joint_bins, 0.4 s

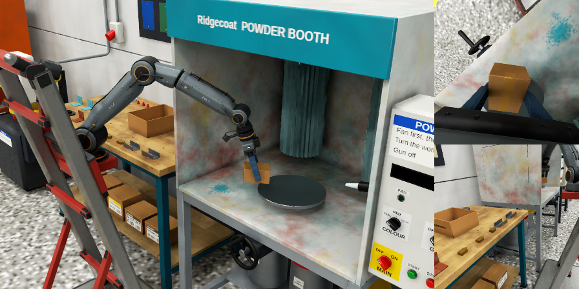R joints 56 37 81 4 46 -12, 463 -617 1039, 19 -21 -96, 73 69 0, 80. Torso joints 668. Camera -923 -1823 1923, 64 67 -38, 72 -69 0

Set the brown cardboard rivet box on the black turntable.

116 172 52 119 152 154 139 128
